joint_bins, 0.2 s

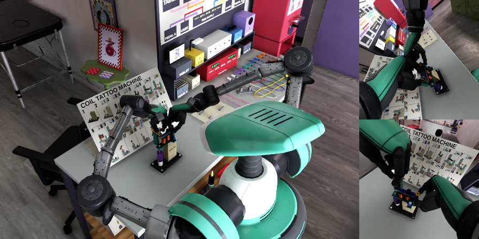R joints -15 130 16 128 86 -19 76, 465 -150 1061, 2 43 -90, 100 4 4, 3, tips 15 35 124, 16 60 125, 6 45 63, -10 42 56, -22 42 51. L joints 96 25 -75 91 103 -69 -18, 463 -72 1111, -1 -4 -100, -11 99 -4, 0, tips 6 -39 124, 25 -55 125, 7 -44 69, -10 -42 62, -22 -41 56. Torso joints 278. Base. Camera -223 566 1950, 51 -56 -65, -74 -67 0

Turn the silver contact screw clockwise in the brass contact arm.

128 128 128 128 128 128 129 0 128 128 128 128 128 128 128 128 128 128 128 128 128 128 128 128 128 128 128 128 128 128 3 127 130 128 129 125 128 128 128 128 128 128 128 128 128 128 128 128 128 128
